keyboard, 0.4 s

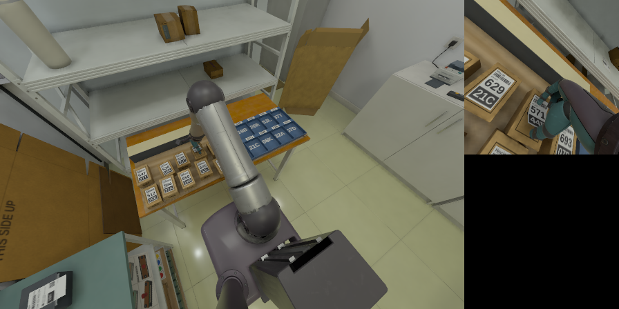R -225 786 579, 6 99 -11, -51 13 85, 40, tips 10 -2 124, 19 62 125, 6 44 74, -10 40 66, -22 39 59. Base. Camera 1619, 0 83 56, 100 0 0

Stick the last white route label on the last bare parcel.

> z8 index 5 4 0
